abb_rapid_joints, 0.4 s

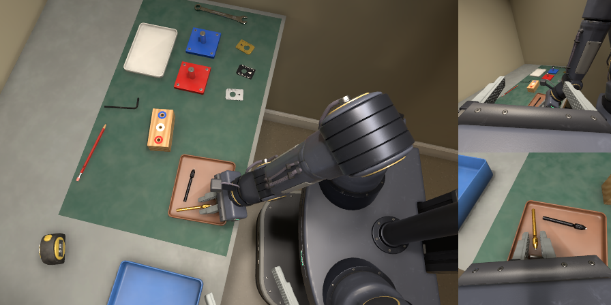R joints -60 49 -37 136 12 -28 10, 425 -55 26, 67 12 -73, 18 -98 0, 20. L joints 23 -10 -1 134 72 76 35, 330 126 308, 39 -92 -7, -89 -36 -26, 110. Torso joints 433. Camera 359 109 919, 1 -33 -95, -100 -4 0
T_ROB_R: MoveAbsJ [-60.0,48.7,-37.4,135.9,12.1,-27.9,10.1], vmax, fine, tool0;
T_ROB_R: g_MoveTo 19.8;
T_ROB_L: MoveAbsJ [22.7,-10.4,-0.7,134.5,72.0,76.2,34.8], vmax, fine, tool0;
T_ROB_L: g_MoveTo 110.0;
Set_torso [432.7];

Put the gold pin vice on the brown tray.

T_ROB_R: MoveAbsJ [-73.8,38.0,-49.5,136.6,16.3,-14.4,3.8], vmax, fine, tool0;
T_ROB_R: g_MoveTo 54.7;
